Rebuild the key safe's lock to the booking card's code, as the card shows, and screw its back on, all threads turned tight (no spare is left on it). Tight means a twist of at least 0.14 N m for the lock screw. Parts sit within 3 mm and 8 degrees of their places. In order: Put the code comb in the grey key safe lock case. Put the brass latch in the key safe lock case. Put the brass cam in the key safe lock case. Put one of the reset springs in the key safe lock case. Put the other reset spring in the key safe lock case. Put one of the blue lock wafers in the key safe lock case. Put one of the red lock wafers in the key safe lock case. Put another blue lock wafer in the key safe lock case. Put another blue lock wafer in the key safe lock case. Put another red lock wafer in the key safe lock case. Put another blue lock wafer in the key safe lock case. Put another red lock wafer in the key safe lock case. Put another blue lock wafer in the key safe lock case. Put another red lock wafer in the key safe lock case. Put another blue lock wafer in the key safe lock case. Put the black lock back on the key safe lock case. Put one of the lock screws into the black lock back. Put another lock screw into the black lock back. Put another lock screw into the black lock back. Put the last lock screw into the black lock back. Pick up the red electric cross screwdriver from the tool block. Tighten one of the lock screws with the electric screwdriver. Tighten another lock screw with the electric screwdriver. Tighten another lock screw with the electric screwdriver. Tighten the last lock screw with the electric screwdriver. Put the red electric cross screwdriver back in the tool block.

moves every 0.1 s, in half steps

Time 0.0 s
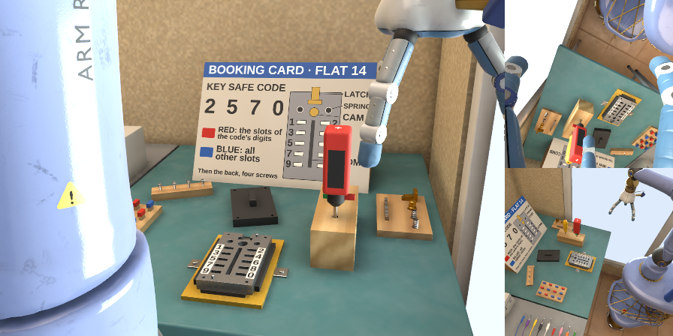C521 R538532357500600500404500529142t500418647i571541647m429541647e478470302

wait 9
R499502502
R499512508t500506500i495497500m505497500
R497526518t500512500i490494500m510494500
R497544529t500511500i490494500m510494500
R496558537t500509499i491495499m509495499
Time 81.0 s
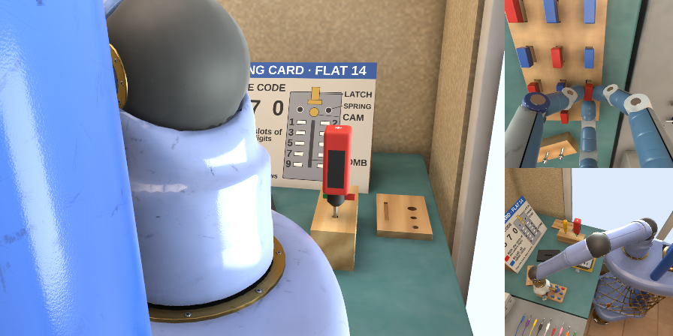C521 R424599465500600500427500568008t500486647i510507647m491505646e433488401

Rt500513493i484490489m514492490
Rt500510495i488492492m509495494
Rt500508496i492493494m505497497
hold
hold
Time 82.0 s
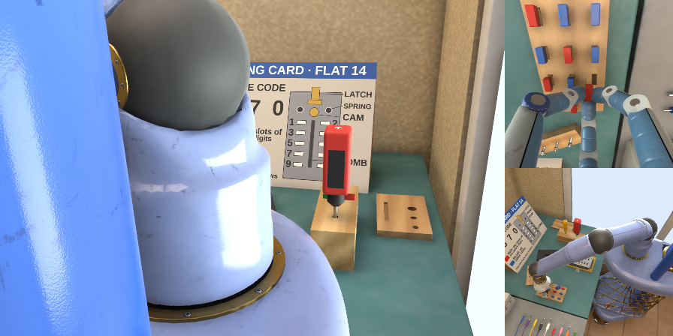C521 R427593464500600500429500571005t500488646i508506646m493504644e434481399

R569472463500526500500e516448483
R581478455498532499500i492490494e518452483
R586484453498534499500t500510495i490489493m507496496e523454486
R590488454498532499500t500511494i489488491m508495495e527458492
R590492454498532499500t500512494i488488491m509494495e530464495
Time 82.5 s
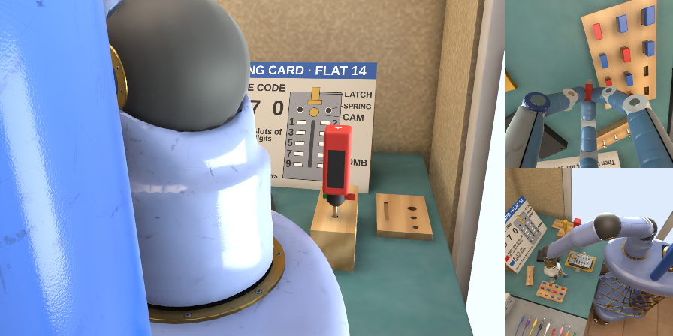C521 R448588453500600501451499587004t500488646i508506646m493504644e440468395

R590496454498534499500t500510495i490489492m507496496e531470498
R588498454498534499500t500512494i488488491m508495495
R585502455498532499500t500508496i493490494m503498498
R577504458498528499500
R564506465499524497500
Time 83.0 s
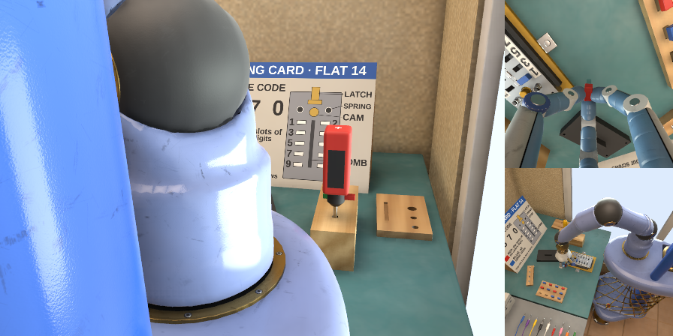C521 R470588441499600500478500598005t500488646i508506646m493504644e450461395

R547504476501518498500
R525502486
R509500495498502499500
hold
hold
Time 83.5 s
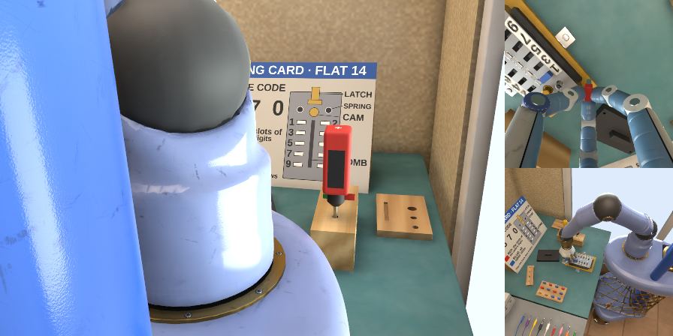C521 R476588437500600500486500599005t500487646i508505646m493504644e454459396

hold
B500504500
B499510500
Rt500509495i493489494m503498498 B499517500
B498524500
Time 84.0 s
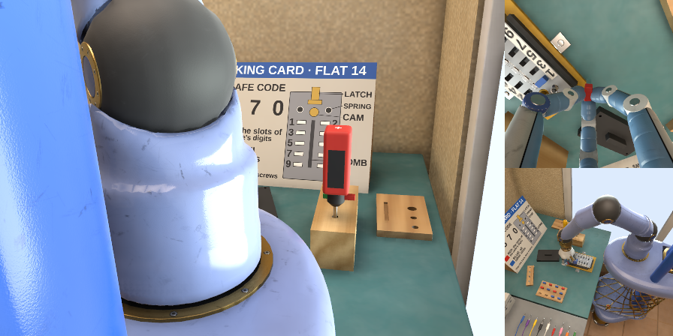C521 R473588438500600500486500599005t500487646i509505646m493504644e450459397

B498531500
B497536500
B497541500
B497544499
Rt500510495m502498499 B497547499
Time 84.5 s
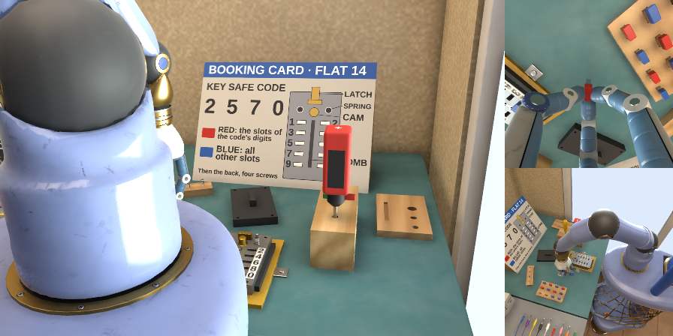C521 R454588441500600500486500599005t500487646i509505646m493504644e430459400

B496548500
B496549500
B497547500
B497546500
B497542500
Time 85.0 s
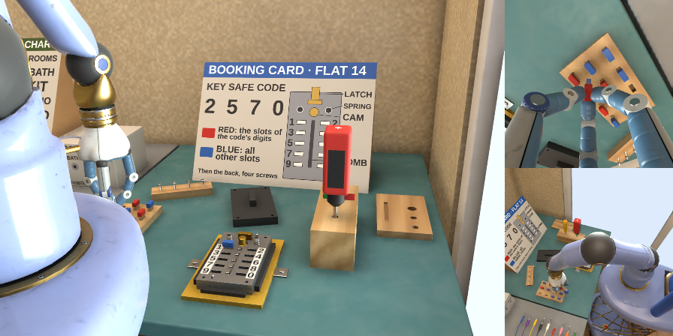C521 R431588445500600500486500599005t500487646i509505646m492504645e406459404

B497537500
B498532500
B498526499
B499519499
B499512500
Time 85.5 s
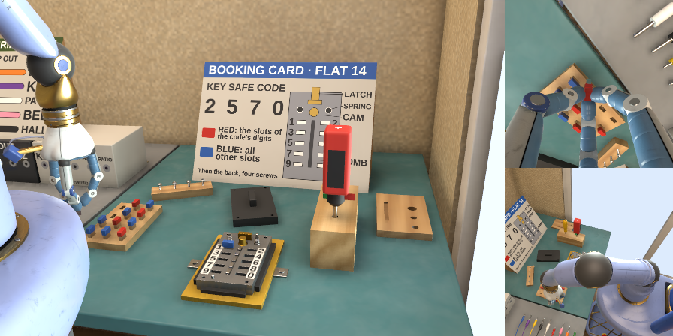C521 R413588448500600500486500599005t500487646i509505646m492504645e390460406

hold
hold
hold
hold
R503498499
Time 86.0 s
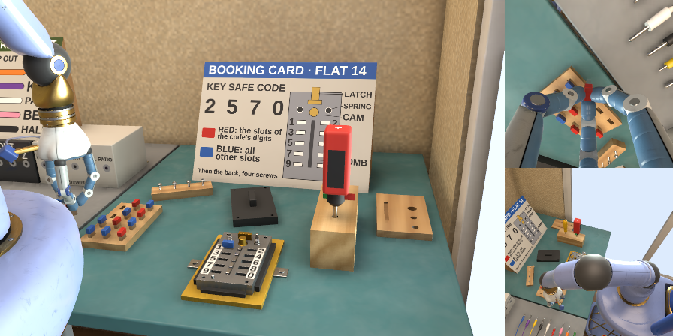C521 R412588448500600500486500599005t500487646i509505646m492504645e389459407

R516496492500506500500
R532492485500512500500
R554490474499520502500
R570486466499526502500
R583486460499530502500
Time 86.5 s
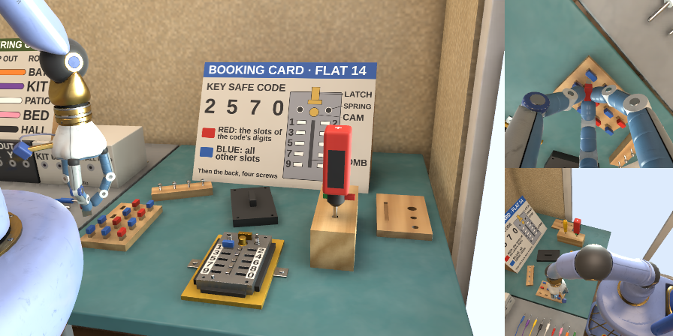C521 R421587444499600500497500600005t500487646i509505646m492504645e396456407

R588486458500532500500e547484502
R591490457500534500500t500511494i494489494m501498499e548490504
R591492457499534502500e552492506
R591496457499532502500
R591498457500532500500
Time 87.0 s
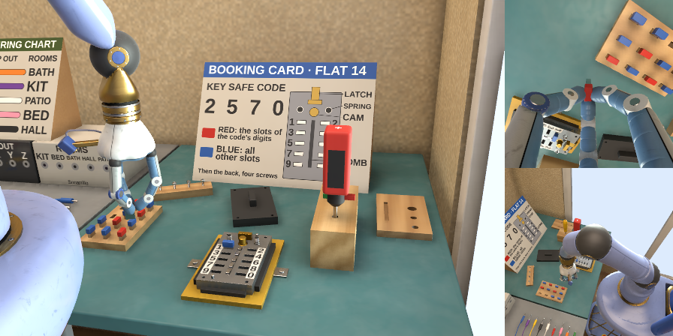C521 R446584431497600500529500596005t500488645i509505646m492504645e410453408

R591500457500534500500
R592502455500534500500
R591506457499534502500e559516513
R591508457499532502500e559522515
R587514460500532500500e561524514
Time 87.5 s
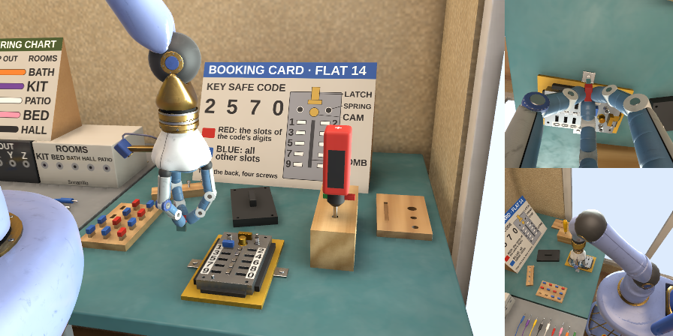C521 R468585421496600501555501584005t500488645i509505646m492503645e427456410

R578518463501528498500e560524511
R559524472500522500500i492488493m503498498
R538528481500514500500t500512494i491487492m505497498
R519524490
R506518496501502498500m504498498
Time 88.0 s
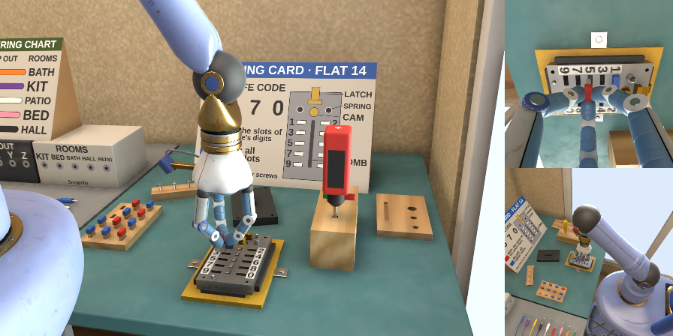C521 R484591413496600502570501571004t500488645i509505646m493503645e440462413

R500510500t500510495i493489494m502499499
hold
hold
hold
R499500502499498497500
R498504506498494495500
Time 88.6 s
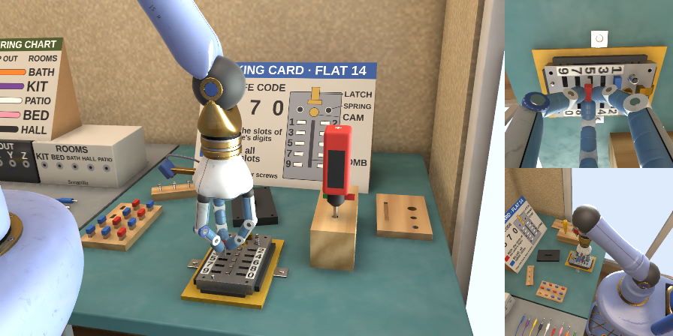C521 R484593414497600502570500571005t500488645i509505646m492504645e440463414

R498506506498492495500
R500508504
R502506501
R503506499
R503506499
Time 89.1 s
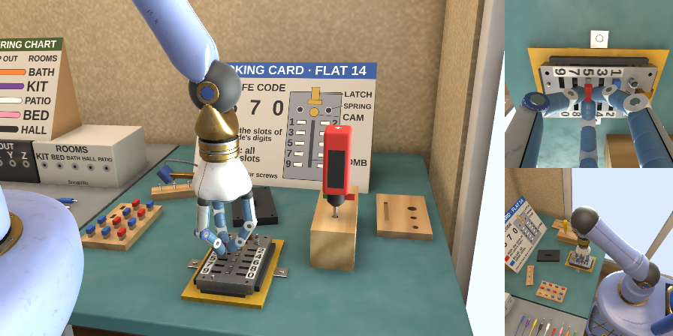C521 R484594414500600501568499574005t500488645i509505646m492504645e440464415

R502506501
R500506500
R500508500
R500510500
R500508500
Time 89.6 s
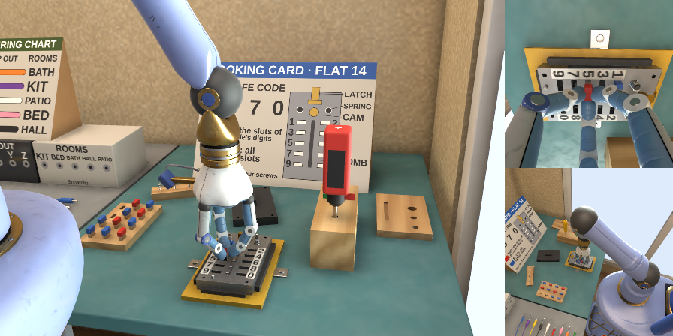C521 R485596414500600501567499574005t500488645i509505646m492504645e441465415

hold
hold
hold
Rt500506497i496494497m501499499
Rt500501500i500499500m501500500
Rt500499500i501500500m499500500
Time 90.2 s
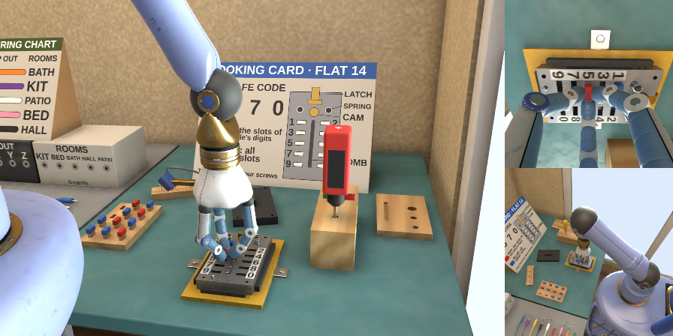C521 R485597414500600501568499574006t500487646i510506646m492504645e441466415

Rt500498500i501500500m498501500
Rt500498499i502501499
Rt500498499m497502500
Ri502501499
Rt500499500i503501500m496502500
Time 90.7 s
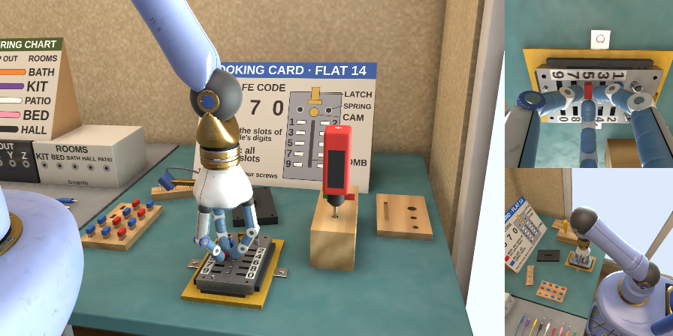C521 R485597414500600501568499574011t500484645i512507646m490505645e441466415

Rt500499501i503501501m496503501
Rt500499501i503501501
Rt500499501i502501501m497502501
Rm498501501
hold
R500496500t500501500i498499499m501500500
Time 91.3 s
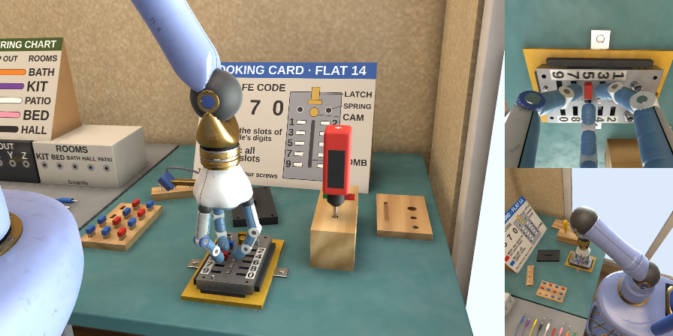C521 R485597414500600501568499574019t500483646i515509647m485508646e441466415

R500486500t500504498i494497497m505497497
R495478502500496500500t500501500i498499500m501500500
R485472509500488500500t500499501i501501501
R470470520500478500500
R450472534500464500500e448476494
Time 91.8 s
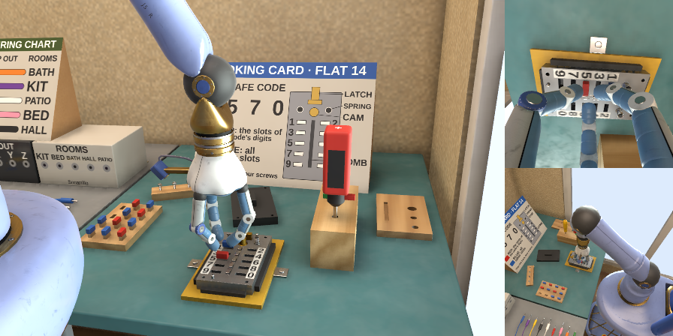C521 R482592416500600501561499579016t500483647i514508646m486508646e437461413

R433478542500454500500
R426482550500448500500
R423486551497444501500
R421488552497444501500
R421490552500444500500
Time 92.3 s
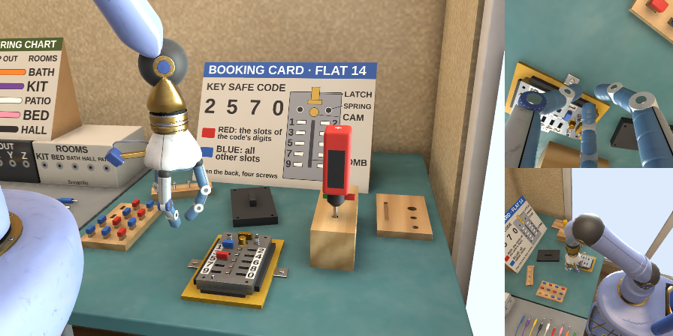C521 R462587429499600500518500598017t500483647i514508646m486508646e422456411

R422492553502444501500e451496493
R423496551500444500500
R421500552500444500500
R421502552500444500500
R421504550500444500500
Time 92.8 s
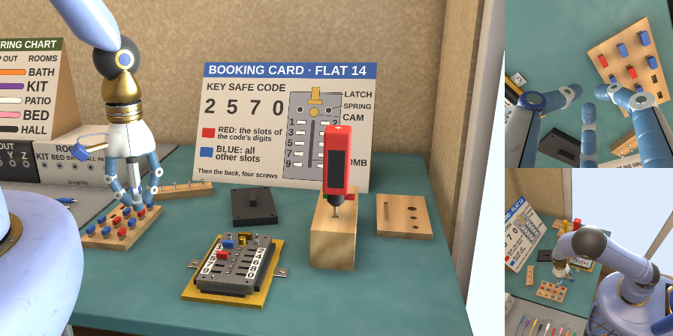C521 R443586441500600500472500596017t500483647i514508646m486508646e409456410

R421506550500444500500
R426510550502446501500e465516507
R435516543502454501500
R453524531500466500500
R471528518500480500500
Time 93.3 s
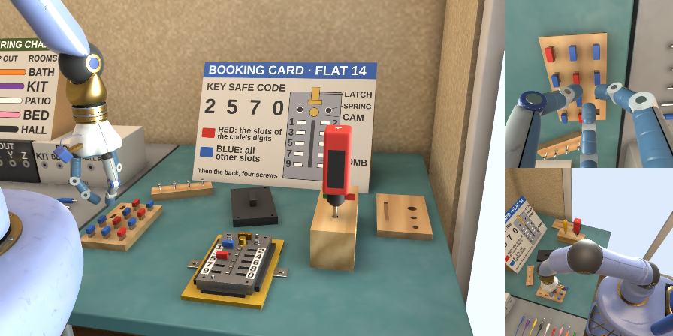C521 R424590454501600500430501571017t500483647i514508646m486508646e401461413

R488524508502492501500
R497516501501498503500
hold
R500502500500500500500
hold
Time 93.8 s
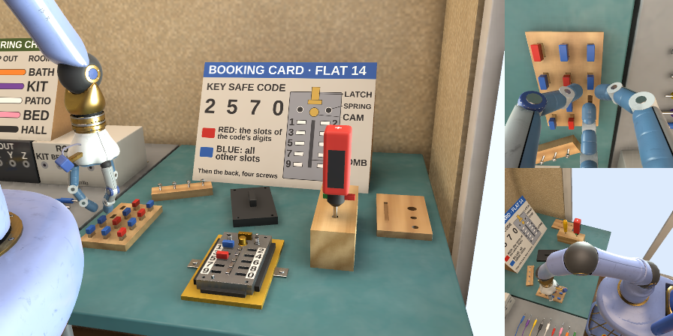C521 R422594455500600500427500569017t500483647i514508646m486508646e401464415

hold
R498510499
R497520501500498500500
R497524501
R499520502
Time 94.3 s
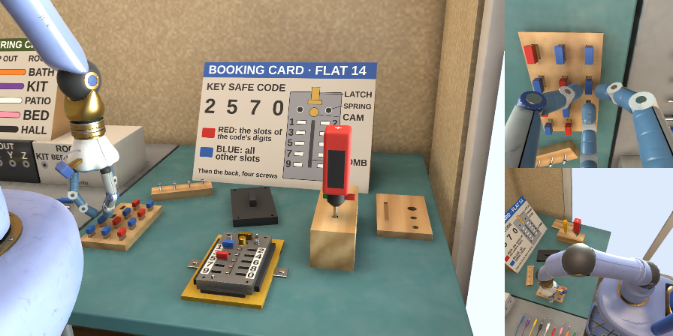C521 R422597455500600500426500568017t500483647i514508646m486508646e401466417

R500514500
R501510498
hold
hold
hold
Rt500506500i496498500m503498501
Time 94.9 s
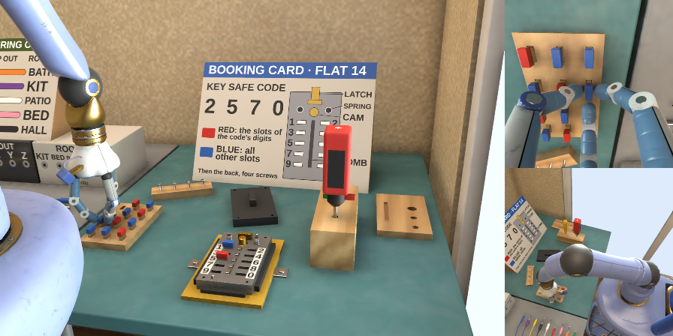C521 R422599455500600500427500568017t500483647i514508646m486508646e402467418

hold
Rt500506500i496497500m504498500
Rt500501499i499499499m502499499
Rt500505497i493495496m507496496
Rt500510494i487492492m512493492
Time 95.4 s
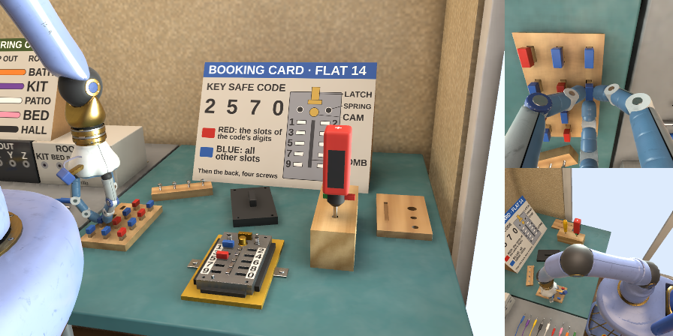C521 R422599455500600500427500568008t500488647i511507646m491506646e402467418

Rt500513493i485490490m514492491
Rt500510495i488492493m509495495
Rt500508497i491493495m506497497
hold
Rt500508496i491493494
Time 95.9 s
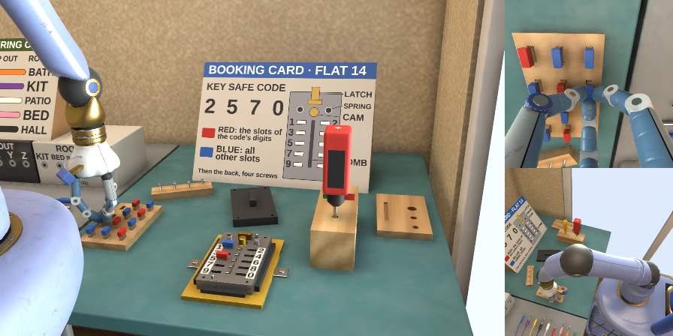C521 R422599455500600500427500568005t500489646i510507646m493504645e402467418

Ri491492494m506496496
hold
R500492500
R500478500
R506466496500506500500
R520462489500514500500
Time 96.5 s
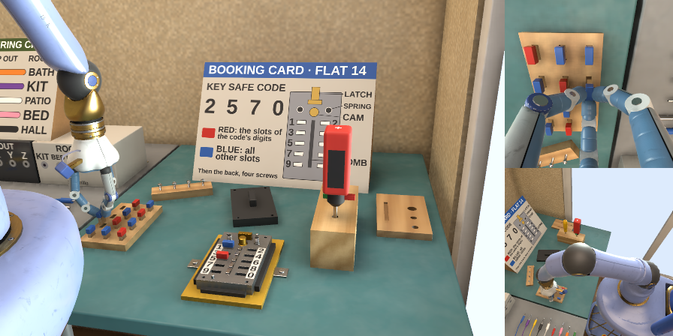C521 R422595455500600500428500569005t500489646i510507646m493504644e402465416

R539464479500528500500
R558470468500542500500e519476486
R570476460499550502500e526480489
R576482455499554502500
R579484454498556499500
